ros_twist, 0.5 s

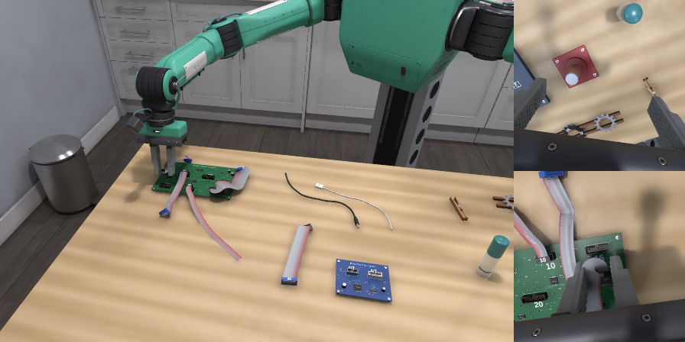R 821 -168 51, 16 12 -98, 56 -83 0, 24. L 464 523 188, 0 0 -100, 0 -100 0, 110. Camera 1176 503 603, -56 -56 -61, -70 71 -1

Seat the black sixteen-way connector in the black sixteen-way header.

right_twist: {linear: {x: 0.013, y: 0.008, z: -0.013}, angular: {x: 0.15, y: -0.36, z: -0.01}}
right_gripper: {position: 0.014}
left_twist: {linear: {x: 0.000, y: 0.000, z: 0.000}, angular: {x: 0.00, y: 0.00, z: 0.00}}
left_gripper: {position: 0.110}
